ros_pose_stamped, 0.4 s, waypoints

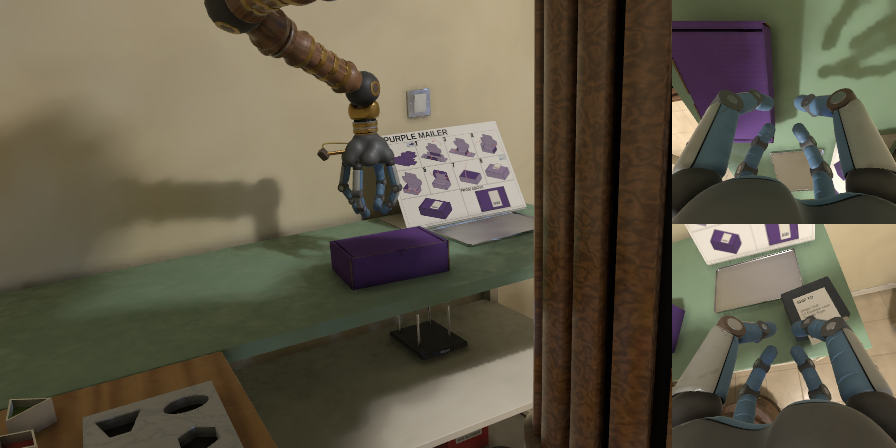R 562 -422 991, 76 10 -65, -46 -61 -64, 37, tips 0 -28 179, 28 0 179, 0 28 179, -28 0 178. L 750 70 983, 0 0 -100, 69 72 0, 47, tips 0 34 179, 33 0 179, 0 -33 179, -33 0 179. Base. Camera -524 498 1299, 94 -25 -25, -28 -96 -9
right_pose: {position: {x: 0.5617, y: -0.4216, z: 0.9909}, orientation: {x: -0.825, y: 0.378, z: -0.355, w: 0.223}}
right_gripper: {position: 0.0368}
right_thumb: {thumb_x: 0.0000, thumb_y: -0.0283, thumb_z: 0.1790}
right_index: {index_x: 0.0279, index_y: 0.0001, index_z: 0.1789}
right_middle: {middle_x: 0.0001, middle_y: 0.0281, middle_z: 0.1789}
right_ring: {ring_x: -0.0276, ring_y: -0.0001, ring_z: 0.1784}
left_pose: {position: {x: 0.7502, y: 0.0698, z: 0.9831}, orientation: {x: -0.374, y: -0.928, z: 0.000, w: 0.001}}
left_gripper: {position: 0.0475}
left_thumb: {thumb_x: 0.0000, thumb_y: 0.0337, thumb_z: 0.1789}
left_index: {index_x: 0.0331, index_y: -0.0004, index_z: 0.1789}
left_middle: {middle_x: -0.0001, middle_y: -0.0334, middle_z: 0.1788}
left_ring: {ring_x: -0.0331, ring_y: -0.0001, ring_z: 0.1788}
base: {forward: 0.0000, left: 0.0000, turn_left: 0.000}

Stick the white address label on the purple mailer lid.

right_pose: {position: {x: 0.5213, y: -0.5260, z: 0.9910}, orientation: {x: -0.850, y: 0.205, z: -0.413, w: 0.256}}
right_gripper: {position: 0.0370}
right_thumb: {thumb_x: 0.0000, thumb_y: -0.0277, thumb_z: 0.1781}
right_index: {index_x: 0.0285, index_y: 0.0001, index_z: 0.1790}
right_middle: {middle_x: 0.0001, middle_y: 0.0284, middle_z: 0.1790}
right_ring: {ring_x: -0.0280, ring_y: -0.0001, ring_z: 0.1786}
left_pose: {position: {x: 0.7503, y: 0.0701, z: 0.9829}, orientation: {x: -0.374, y: -0.928, z: 0.000, w: 0.001}}
left_gripper: {position: 0.0479}
left_thumb: {thumb_x: 0.0000, thumb_y: 0.0339, thumb_z: 0.1790}
left_index: {index_x: 0.0335, index_y: -0.0004, index_z: 0.1790}
left_middle: {middle_x: -0.0001, middle_y: -0.0338, middle_z: 0.1789}
left_ring: {ring_x: -0.0333, ring_y: -0.0001, ring_z: 0.1789}
base: {forward: 0.0000, left: -0.0001, turn_left: 0.000}
